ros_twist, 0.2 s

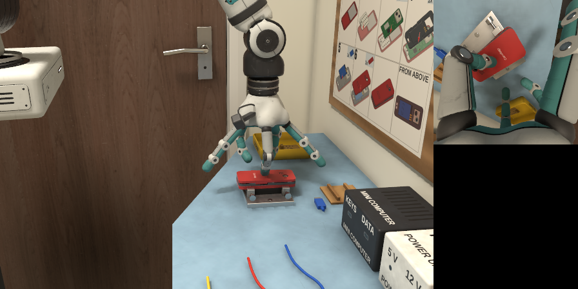R 561 -80 49, 0 0 -100, 15 99 0, 62, tips 0 -38 140, 112 -36 129, 23 32 141, -23 32 141, -112 -36 130. Camera 302 -857 400, 20 91 -35, 98 -21 -1

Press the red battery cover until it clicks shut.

twist: {linear: {x: -0.001, y: 0.001, z: -0.022}, angular: {x: 0.00, y: 0.00, z: 0.00}}
gripper: {position: 0.062}
thumb: {thumb_x: 0.000, thumb_y: 0.000, thumb_z: 0.000}
index: {index_x: 0.000, index_y: 0.000, index_z: 0.000}
middle: {middle_x: 0.000, middle_y: 0.000, middle_z: 0.000}
ring: {ring_x: 0.000, ring_y: 0.000, ring_z: 0.000}
little: {little_x: 0.000, little_y: 0.000, little_z: 0.000}
